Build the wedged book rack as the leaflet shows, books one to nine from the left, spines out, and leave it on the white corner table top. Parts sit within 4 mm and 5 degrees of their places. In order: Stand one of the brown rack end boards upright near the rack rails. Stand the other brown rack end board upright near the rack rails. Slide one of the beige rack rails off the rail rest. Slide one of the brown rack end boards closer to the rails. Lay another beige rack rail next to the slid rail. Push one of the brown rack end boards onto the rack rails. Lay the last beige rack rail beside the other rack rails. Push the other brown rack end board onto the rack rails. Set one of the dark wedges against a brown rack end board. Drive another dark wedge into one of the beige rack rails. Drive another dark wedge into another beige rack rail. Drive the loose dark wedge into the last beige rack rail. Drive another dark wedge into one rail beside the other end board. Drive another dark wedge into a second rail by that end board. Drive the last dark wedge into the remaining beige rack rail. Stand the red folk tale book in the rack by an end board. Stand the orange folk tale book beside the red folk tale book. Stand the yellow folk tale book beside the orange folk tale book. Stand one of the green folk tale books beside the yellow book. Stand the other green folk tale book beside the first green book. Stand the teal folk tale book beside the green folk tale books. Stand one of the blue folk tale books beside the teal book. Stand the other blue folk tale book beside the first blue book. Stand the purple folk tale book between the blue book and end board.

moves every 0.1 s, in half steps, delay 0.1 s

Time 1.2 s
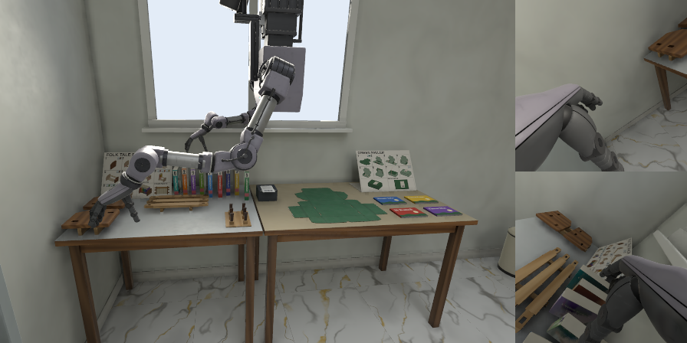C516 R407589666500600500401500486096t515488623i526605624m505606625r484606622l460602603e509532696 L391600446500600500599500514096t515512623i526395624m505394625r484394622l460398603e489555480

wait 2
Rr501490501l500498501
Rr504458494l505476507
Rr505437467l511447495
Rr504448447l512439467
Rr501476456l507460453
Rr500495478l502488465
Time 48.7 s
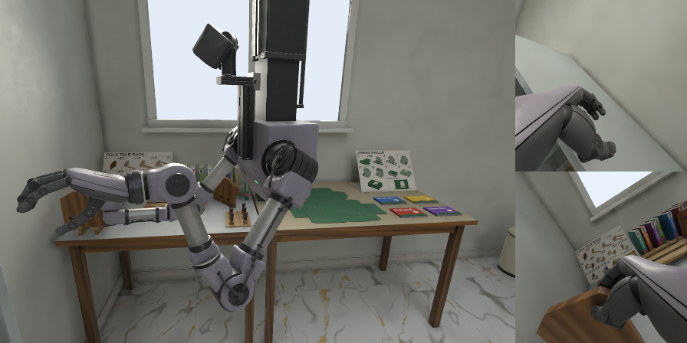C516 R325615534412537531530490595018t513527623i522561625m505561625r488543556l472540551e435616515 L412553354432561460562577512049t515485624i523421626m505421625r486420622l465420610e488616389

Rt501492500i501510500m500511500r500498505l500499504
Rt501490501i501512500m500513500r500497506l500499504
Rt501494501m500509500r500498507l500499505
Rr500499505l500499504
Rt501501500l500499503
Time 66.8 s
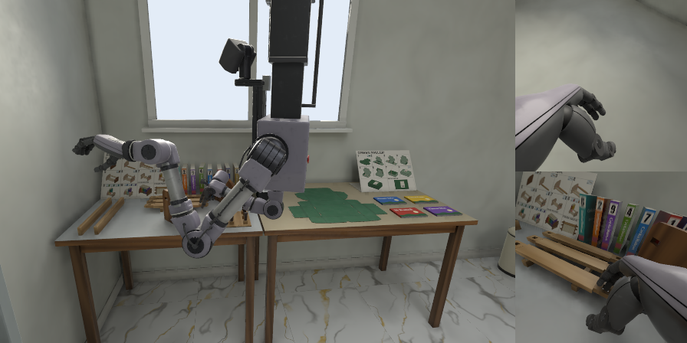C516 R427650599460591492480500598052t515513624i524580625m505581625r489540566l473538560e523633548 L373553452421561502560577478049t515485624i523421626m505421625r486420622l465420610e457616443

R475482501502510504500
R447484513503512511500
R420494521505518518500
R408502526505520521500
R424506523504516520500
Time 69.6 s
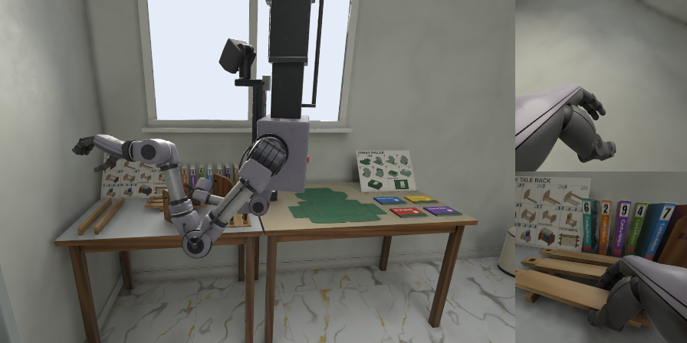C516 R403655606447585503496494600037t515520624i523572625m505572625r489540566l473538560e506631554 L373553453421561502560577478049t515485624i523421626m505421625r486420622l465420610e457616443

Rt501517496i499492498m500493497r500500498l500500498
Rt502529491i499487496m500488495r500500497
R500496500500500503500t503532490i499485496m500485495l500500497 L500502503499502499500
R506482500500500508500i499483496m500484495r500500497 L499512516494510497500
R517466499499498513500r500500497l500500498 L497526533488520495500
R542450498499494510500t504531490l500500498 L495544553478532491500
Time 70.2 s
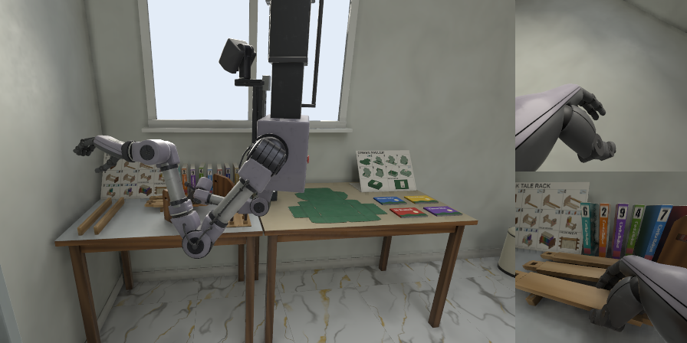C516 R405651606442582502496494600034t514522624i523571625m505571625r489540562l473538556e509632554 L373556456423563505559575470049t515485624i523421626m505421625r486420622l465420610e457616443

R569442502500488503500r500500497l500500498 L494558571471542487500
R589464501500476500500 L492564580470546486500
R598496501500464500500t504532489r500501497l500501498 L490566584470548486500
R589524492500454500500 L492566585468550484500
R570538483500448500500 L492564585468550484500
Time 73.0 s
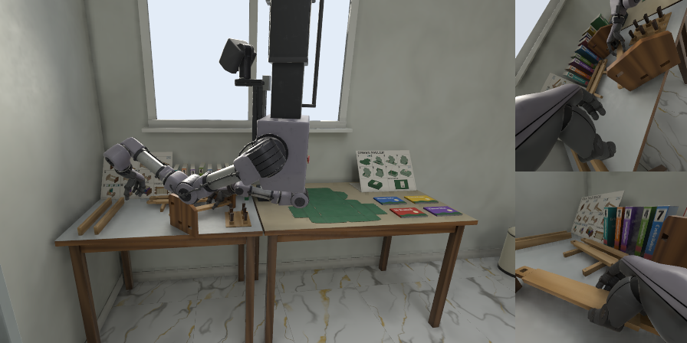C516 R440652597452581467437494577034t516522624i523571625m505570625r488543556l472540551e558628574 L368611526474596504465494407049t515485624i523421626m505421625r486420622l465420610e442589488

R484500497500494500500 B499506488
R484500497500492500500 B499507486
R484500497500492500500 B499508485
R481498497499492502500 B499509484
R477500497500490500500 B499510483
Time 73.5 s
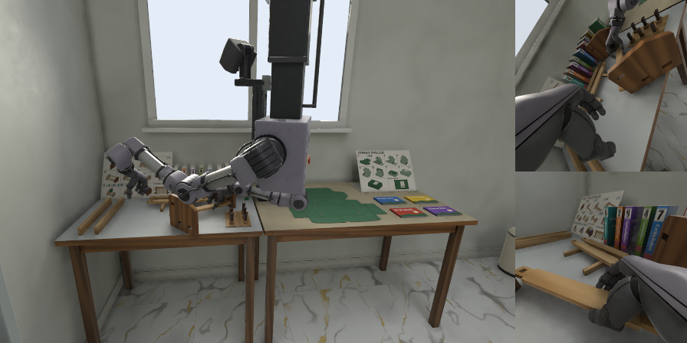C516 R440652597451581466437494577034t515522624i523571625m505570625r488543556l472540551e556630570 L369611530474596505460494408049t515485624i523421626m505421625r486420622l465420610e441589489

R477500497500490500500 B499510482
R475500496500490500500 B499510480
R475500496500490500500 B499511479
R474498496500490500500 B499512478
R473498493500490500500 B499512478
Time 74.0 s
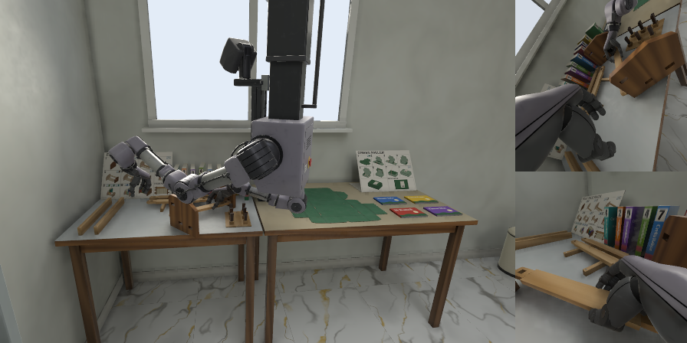C516 R440652597452581466436494577034t515522624i523571625m505570625r488543556l472540551e553632563 L370611536474596507454494412049t515485624i523421626m505421625r486420622l465420610e439589490

R472500495500490500500 B499512477
R471500497500488500500 B499512477
R472498496500488500500 B498513476
R473500495500490500500 B498513476
R471500495499490502500 B499513476
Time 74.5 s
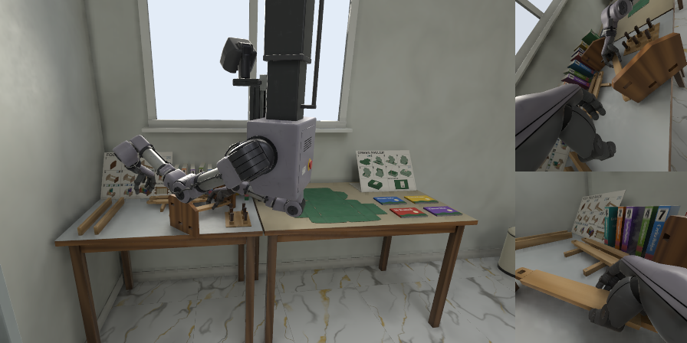C516 R440652597452581466436494577034t515522624i523571625m505570625r488543556l472540551e549633555 L373611544475596509446494416049t515485624i523421626m505421625r486420622l465420610e437589491

R471498495499488502500 B499512477
R470498497500488500500 B499513476
R473500495500490500500 B499513477
R474500494500490500500 B499512478
R473498496500490500500 B498511478
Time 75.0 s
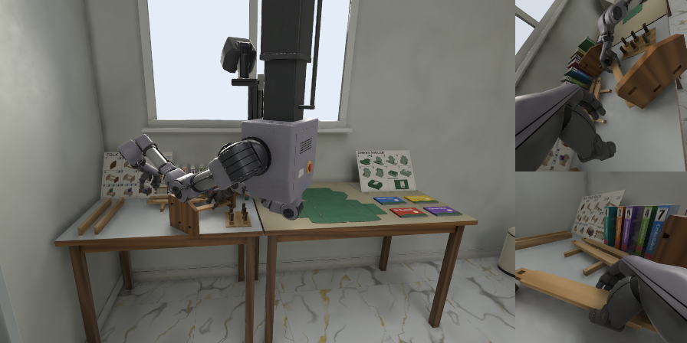C516 R440652597452581466436494577034t515522624i523571625m505570625r488543556l472540551e544633548 L376611550476596511438494421049t515485624i523421626m505421625r486420622l465420610e436589492

R475498498500490500500 B499511479
R476500496500490500500 B499511480
R476500495500492500500 B499510481
R478500496500492500500 B499509482
R481500499500492500500 B499509483
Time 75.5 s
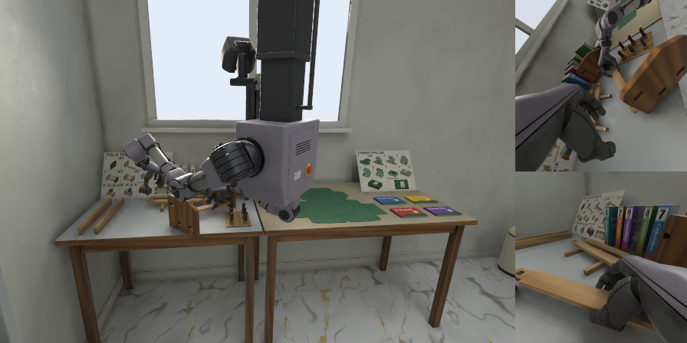C516 R440652597452581466437494577034t514522624i523571625m505571625r488543556l472540551e540633543 L380611556477596513433494426049t515485624i523421626m505421625r486420622l465420610e434589494

R482500498500492500500 B499508485
R482498496500492500500 B499507487
R486498498500494500500 B499507488
R490498499500496500500 B499506490
R490500499499496502500 B500505492
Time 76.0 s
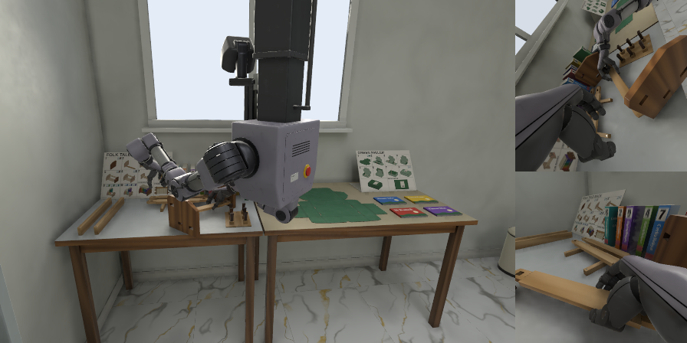C516 R440652597452581466436494577034t514522624i523571625m505571625r488543556l472540551e537633539 L382611560478596515429494430049t515485624i523421626m505421625r486420622l465420610e434589494

R492500500499496502500 B500503493
R494498500500496500500 B500502495
Rt503531489 B500501497
hold
hold
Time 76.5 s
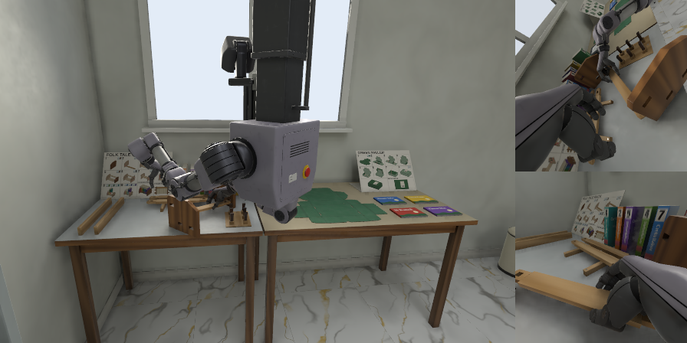C516 R440652597452581466436494577034t513522624i523571625m505571625r488543556l472540551e536632539 L383611561478596515427494431049t515485624i523421626m505421625r486420622l465420610e433589495

hold
R493496504500502500500
R488494507500506500500
R483494508500506500500t505531490m500485495
R485494508500506500500
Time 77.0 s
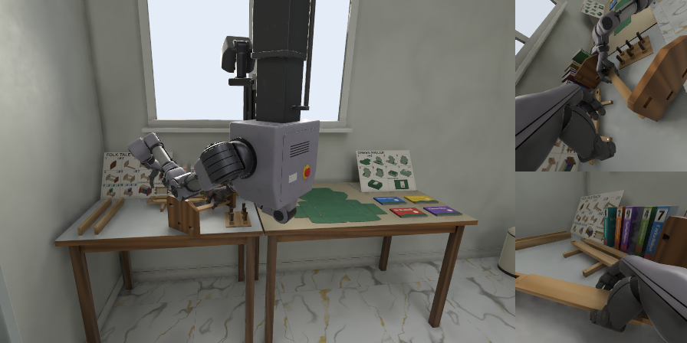C516 R438651598451581467438494578034t512522624i523571625m505571625r488543556l472540551e533632538 L383611561478596515427494431049t515485624i523421626m505421625r486420622l465420610e433589495

hold
hold
hold
R496498499t506531490 B499500499
R488498499 B498499497
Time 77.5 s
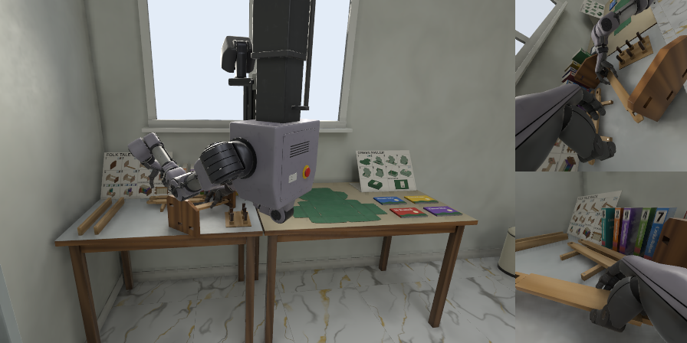C516 R437651599451581468440495580034t513522624i523571625m505571625r488543556l472540551e532632538 L383611561478596515427494431049t515485624i523421626m505421625r486420622l465420610e434589495

R478500496499498502500 B496498494
R471500494 B493498491
R463500492500496500500 B491497488
R455500490500494500500 B489496486
R449500491500494500500 B488496484
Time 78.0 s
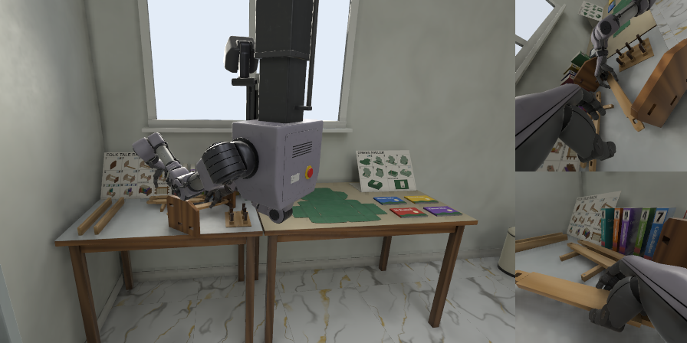C516 R437651599450581468440494580034t514522624i523571625m505571625r488543556l472540551e529630536 L390611564479596516425494434049t515485624i523421626m505421625r486420622l465420610e438589497

R441498490500494500500 B487496482
R440498486500492500500 B486495481
R437498487500492500500 B485495481
R441500488500494500500 B486495481
R439500487500494500500 B486496481
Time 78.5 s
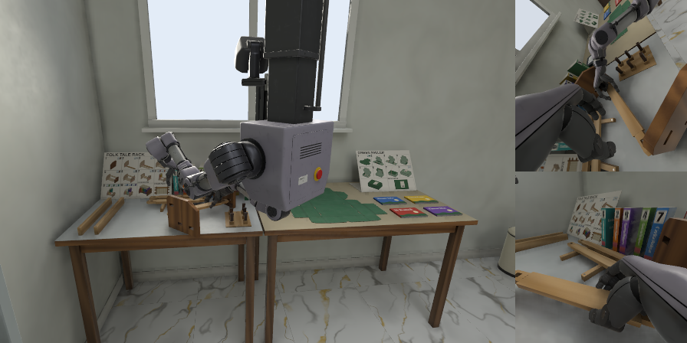C516 R437651599450581468440495580034t514522624i523571625m505571625r488543556l472540551e527625533 L404611571480596517421494439049t515485624i523421626m505421625r486420622l465420610e448589500

R441498488500494500500 B487496482
R449498488500494502500 B488496484
R455498492500494502500 B490496486
R463498493500496500500 B492497489
R472498495500498500500 B494498492
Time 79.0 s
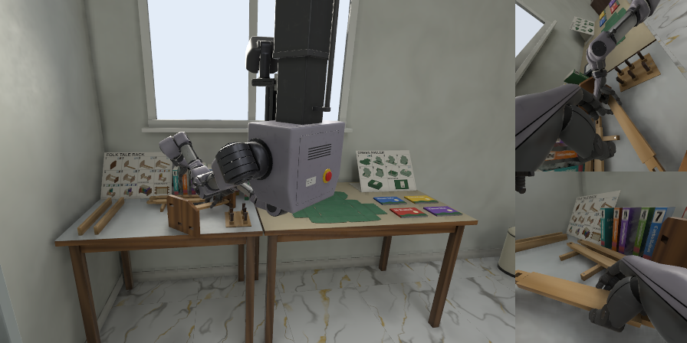C516 R438651599450581468440495580034t514522624i523571625m505571625r488543556l472540551e527620532 L417611575481596518417494444049t515485624i523421626m505421625r486420622l465420610e456589502

R480498496500498500500 B495499494
R492500497
R498500500
hold
Rt506532489
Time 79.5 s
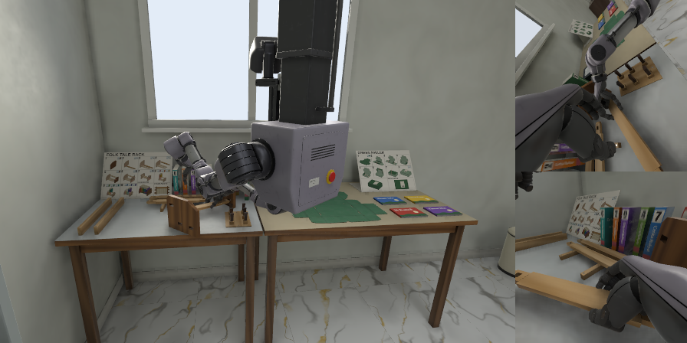C516 R437651599450581468441495580034t514522624i523571625m505571625r488543556l472540551e527619532 L420611576481596519416494445049t515485624i523421626m505421625r486420622l465420610e457589502

hold
R502500500
hold
hold
L496496481504492500500
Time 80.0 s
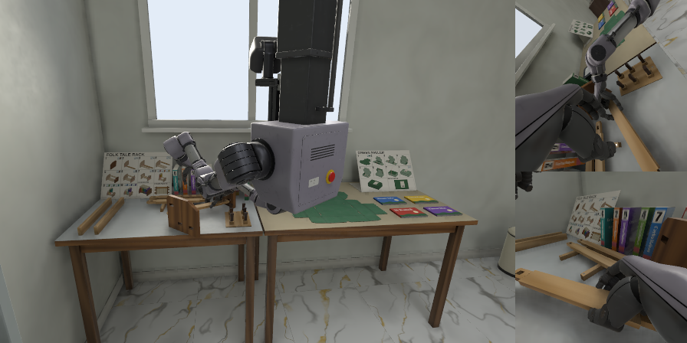C516 R437651599450581468441495580034t516522624i523571625m505570625r488543556l472540551e527619532 L420611576481596519416494445049t515485624i523421626m505421625r486420622l465420610e457589502

L494490457508482503500
Rt503532489i499483495 L493490425510474503500
L492494401510470503500
L495506387508470503500
L499518387506476503500
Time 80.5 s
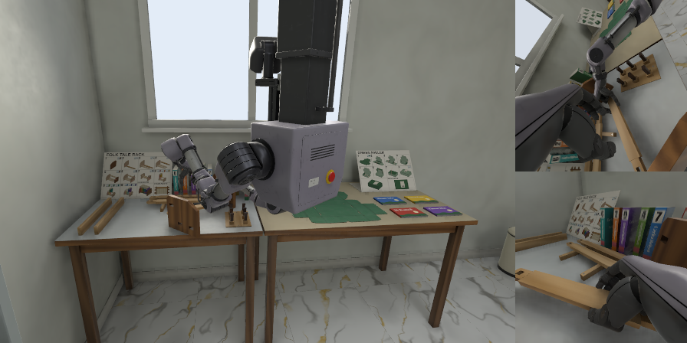C516 R437651599450581468441495580034t516522624i523571625m505570625r488543556l472540551e527619532 L418608558474594522430497429049t515485624i523421626m505421625r486420622l465420610e464607490

L503532410504484500500
L504542438502490500500
L501548470
L501550492500498500500
L500550500
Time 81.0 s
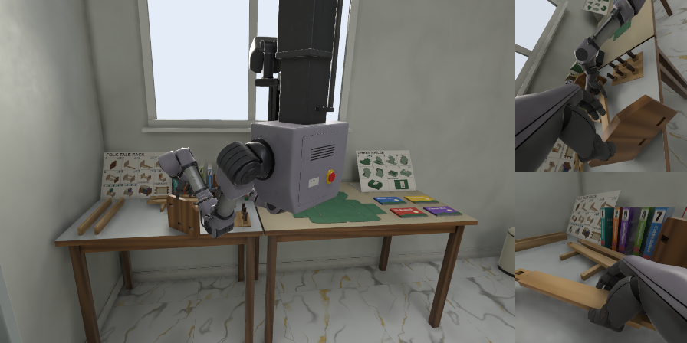C516 R437651599450581468441495580034t516522624i523571625m505570625r488543556l472540551e527619532 L419618540471593522438499421049t515485624i523421626m505421625r486420622l465420610e469619477

L500548500
L500544500
L500538500
L500522500
hold
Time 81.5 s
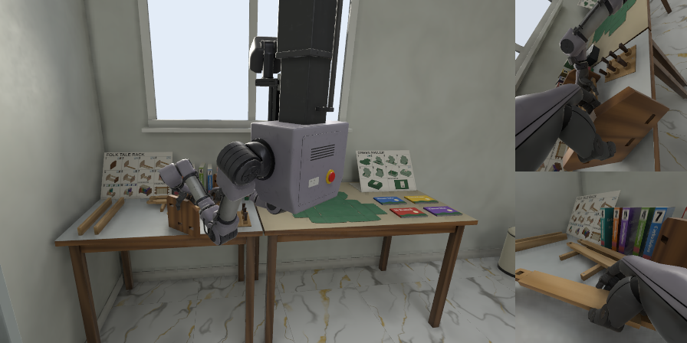C516 R437651599450581468441495580034t516522624i523571625m505570625r488543556l472540551e527619532 L419630540471593522439499421049t515485624i523421626m505421625r486420622l465420610e472623473

hold
Rt502532489
hold
hold
Lt500496500i500504500m500504500r500504500l500501499
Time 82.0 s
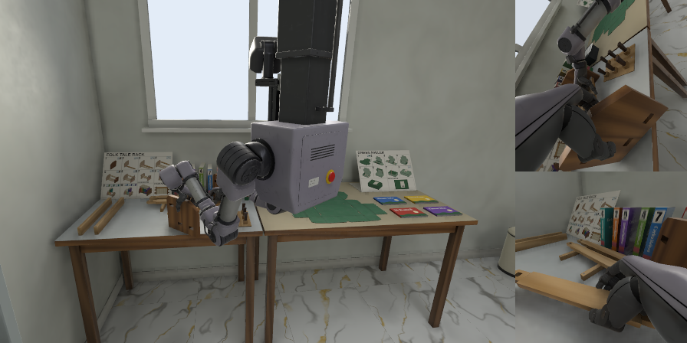C516 R437651599450581468441495580034t514522624i523571625m505571625r488543556l472540551e527619532 L419630540471593522439499421049t515485624i523421626m505421625r486420622l465420610e472623473

Lt500495500i500505500m500505500r500505500l500502499
Li499506500m500505500r500505500l501503500
Lt500496500i499506500m500505500r500505500l501505500
Lt500496500i499506500m500505500r500505500l501506500
Rt505531490 Li499506500m500505500r500505500
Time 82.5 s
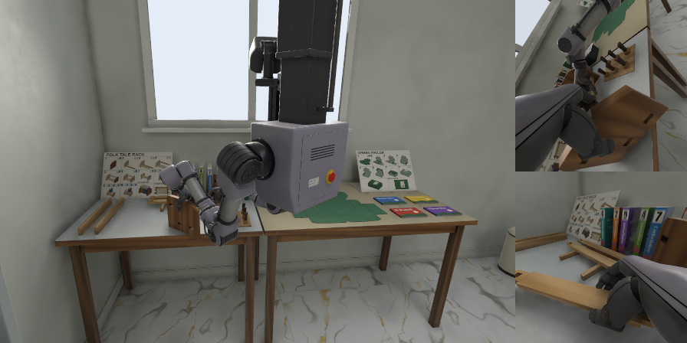C516 R437651599450581468441495580034t514522624i523571625m505571625r488543556l472540551e527619532 L419630540471593522439499421035t515479624i523429626m505428625r487428622l466426609e472623473

Lt500496500i499506500m500505500r500505500l501505500
Lt500496500i499506500m500505500r500505500l501505500
Lt500496500i499507500m500505500r500505500l501505500
Lt500496500i499507500m500505500r500505500l501505500
Lt500496500i499507499m500505500r500505500l501505500
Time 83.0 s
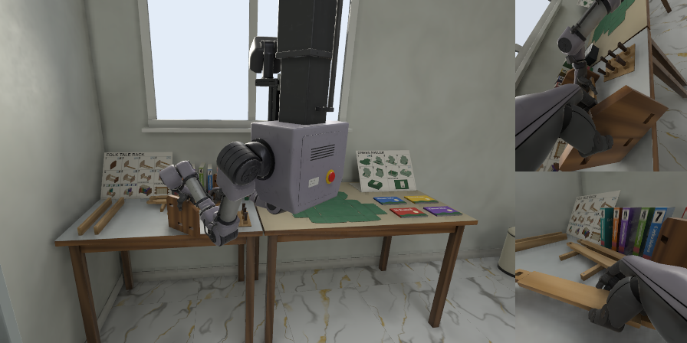C516 R437651599450581468441495580034t515522624i523571625m505570625r488543556l472540551e527619532 L419630540471593522439499421021t515474624i522439626m505436625r488435622l468433609e472623473

Lt500495500i499507499m500505500r500505500l501504500
Lt499500500i500502499m500505500r500505500l501505500
Lm500505500r500505500l501504500
Lm500505500r500505500l501505500
Lm500505500r500505500l501505500
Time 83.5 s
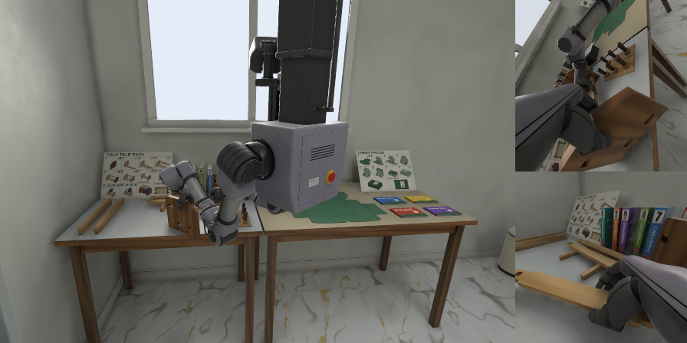C516 R437651599450581468441495580034t515522624i523571625m505570625r488543556l472540551e527619532 L419630540471593522439499421016t515474625i521442625m505443626r488443622l469440609e472623473

Lt500496500m500501500r500505500l501505500
Lt501484496i500506498m500502498l501505500
Lt503472491i499512496m500505497
Lt504465486i499516493m500509495r500506497
Lt504468487i499517493r501507497
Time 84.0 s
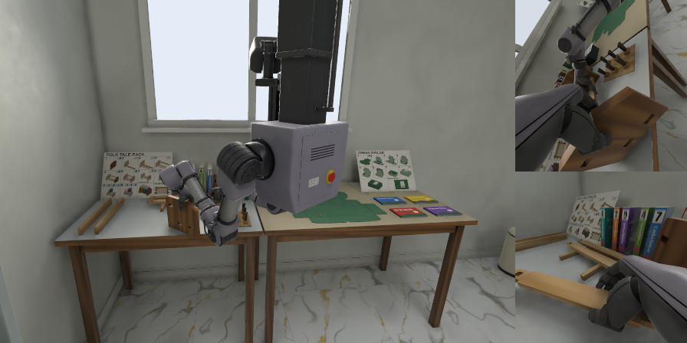C516 R437651599450581468441495580034t515522624i523571625m505570625r488543556l472540551e527619532 L419630540471593522438499421012t515471624i521442625m505444626r489445623l471447609e472623473

Lt504467487i499518493m500511495l500502500
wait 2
Lt504467486
L496496500500502500500
L490486497500504500500
L477482490498508502500t503467486l500502499
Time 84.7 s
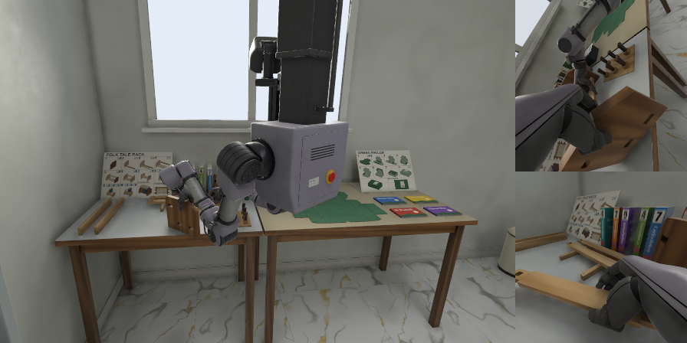C516 R438651599450581468441495580034t515522624i523571625m505570625r488543556l472540551e527619532 L418630540471593522438499422012t516470624i521443626m505444626r489447622l471448609e470622472

L458486482498516504500
L441490484498522504500
L432492501498522502500
L432494521498518502500
L434496534500516502500
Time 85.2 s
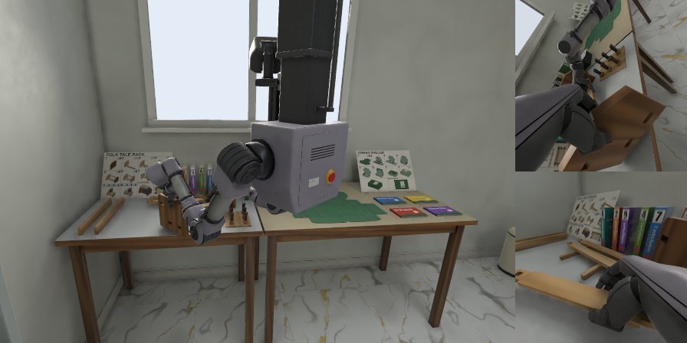C516 R437651599450581468441495580034t515522624i523571625m505570625r488543556l472540551e527619531 L404628538473593524426496433012t516470624i521443626m505444626r489447622l471449609e451616470

L438498540502514500500
L442498542502512500500
L447498547500508502500
L457496550500506502500t502467486i498519491l499500500
L463498553502506502500
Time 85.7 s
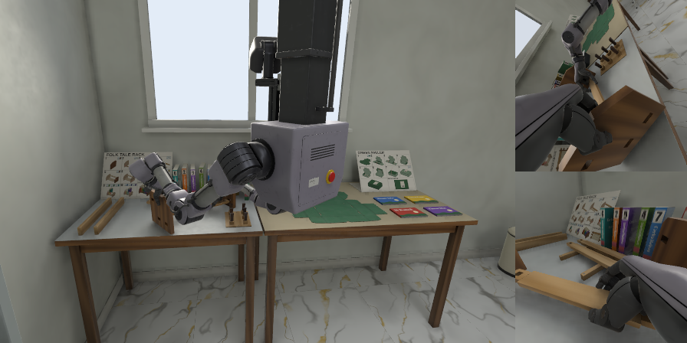C516 R437651599450581469441495580034t515522624i523571625m505570625r488543556l472540551e527619531 L389628550477593527419496442012t516470624i521443626m505444626r489447622l471449609e438599480

L462498555
L467498551502502502500
L471498545
L481498532500502502500
L492496515
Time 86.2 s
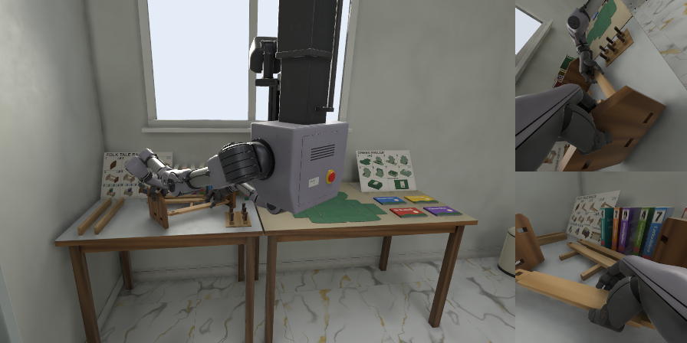C516 R437651599450581469441495580034t515522624i523571625m505570625r488543556l472540551e527619532 L380628563477593528417497445012t515471624i521443625m505444626r489447622l471449609e431574491

hold
hold
hold
hold
hold
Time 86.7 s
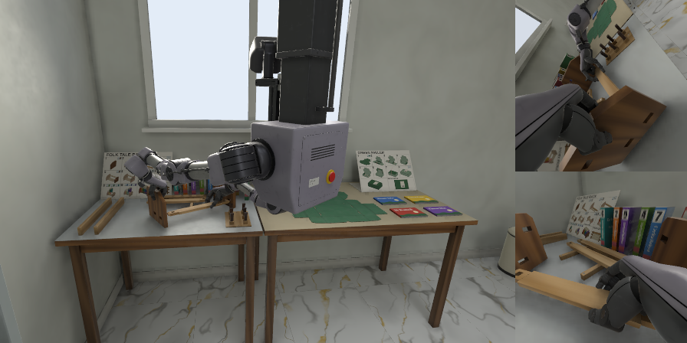C516 R437651599450581468441495580034t515522624i523571625m505570625r488543556l472540551e527619532 L379628564477593528417496445012t515471624i521443625m505444626r489447622l471449609e431572491

hold
Lt501468487r501507497
L498498504
hold
hold
hold
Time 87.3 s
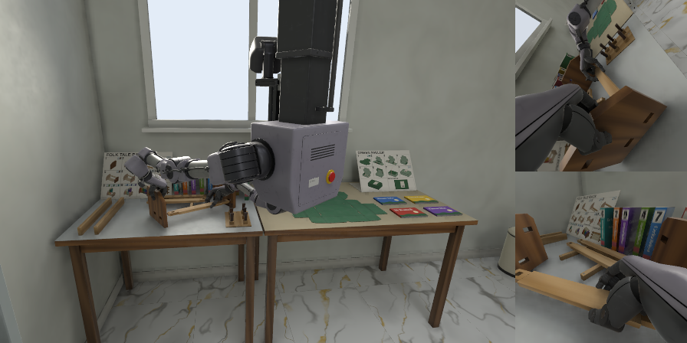C516 R437651599450581468441495580034t515522624i523571625m505570625r488543556l472540551e527619532 L379628564477593528417496445012t515471624i521443625m505444626r489447622l471448609e431571492

hold
R504498502 L502496504 B501500501
R514498505500502500500 L509496511500502500500 B502501504
R523500508500504500500 L518498516500504500500 B504503508
R533500511500504500500 L526496521502504502500 B506504511
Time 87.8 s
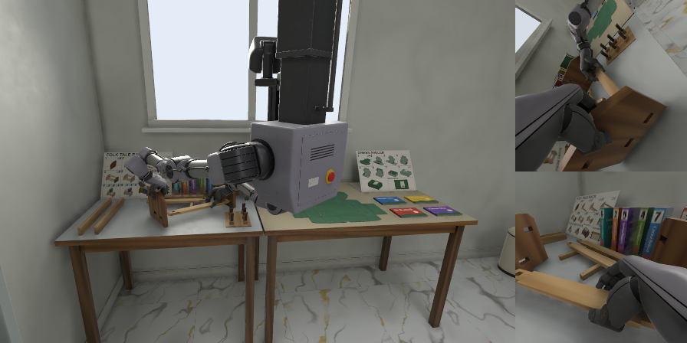C516 R438651599450581469441495580034t515522624i523571625m505570625r488543556l472540551e527620531 L380628565477593528416496445012t515471624i521443625m505444626r489447622l471448609e431571492

R541500513500506502500 L534498524502504502500 B507505513
R550498518500506502500 L543498531500506500500 B508505516
R556500517498506500500 L548500533500508500500 B510506518
R560498521500508500500 L549498535500508500500 B511507520
R561498522500508500500 L553498537500508500500 B511507521
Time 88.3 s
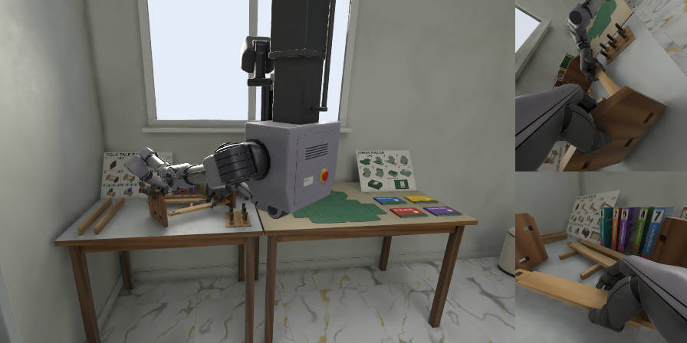C516 R438651599450581469441494581034t515522624i523571625m505570625r488543556l472540551e528625533 L379628564476593528417496445012t515471624i521443625m505444626r489447622l471448609e431578490

R566500520498508500500 L556496538500510500500 B511507522
R571500522500508500500t503531490 L559498542500510500500 B512508522
R567498522500508500500 L555498540500508500500 B512508521
R561498520500508502500 L551498536500508500500 B511507521
R557500518500508502500 L550496533500508500500 B510506519
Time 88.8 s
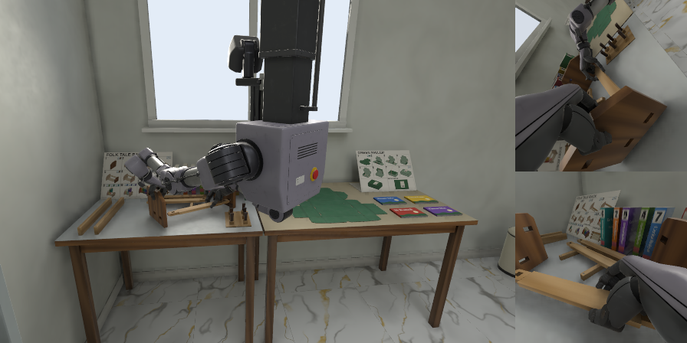C516 R437651599450581469441495580034t515522624i523571625m505570625r488543556l472540551e531630536 L379628564476593528417495445012t515471624i521443625m505445626r489447622l471448609e429581489

R554500516500506500500 L546498531500506500500 B509506517
R548500515500506500500 L540500528500506500500 B508505515
R536500513 L529496523502506501500 B506504512
R529500509498504499500 L524496518 B505503510
R520498509 L517498512500502500500 B504502507
